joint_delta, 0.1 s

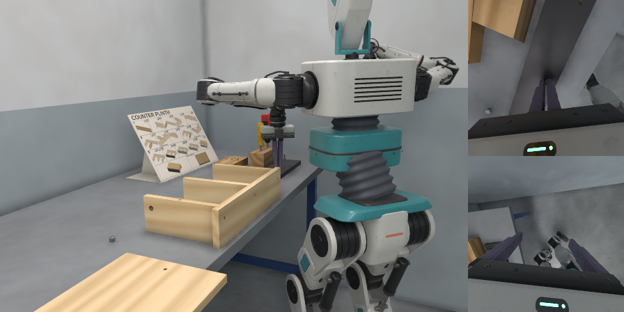R joints 102 65 -74 118 -72 111 -62, 360 -290 247, 0 0 -100, -87 -49 0, 124. L joints 90 38 -101 120 -96 80 -113, 365 128 40, 0 0 -100, -25 -97 0, 6. Torso joints 313. Base. Camera -1020 762 420, 93 -30 -21, -31 -95 -3

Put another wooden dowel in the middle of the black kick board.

R500498499497500501499500 L490498492495487492500494 B500500500
